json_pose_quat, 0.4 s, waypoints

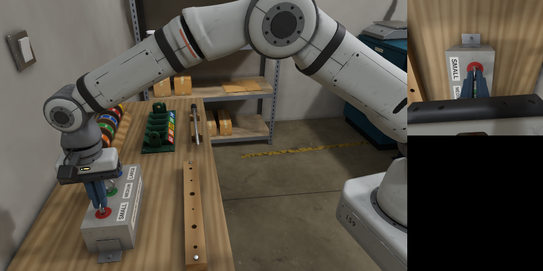R 711 -184 115, 0 0 -100, 100 -9 0, 4. Base. Camera 588 312 535, -20 -84 -50, -97 25 -4
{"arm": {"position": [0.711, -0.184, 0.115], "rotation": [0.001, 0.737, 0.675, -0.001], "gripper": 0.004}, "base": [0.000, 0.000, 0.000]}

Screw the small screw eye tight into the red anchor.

{"arm": {"position": [0.712, -0.183, 0.114], "rotation": [-0.001, 0.956, 0.293, 0.002], "gripper": 0.000}}
